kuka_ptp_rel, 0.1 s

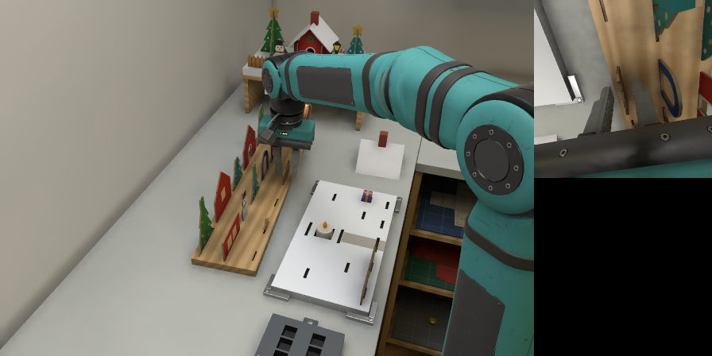R joints 15 0 110 0 70 41, 624 -146 861, 0 0 -100, 82 57 0, 26. Camera -29 444 1497, 62 -51 -60, -64 -77 -1

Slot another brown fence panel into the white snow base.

GRIP(4.8)
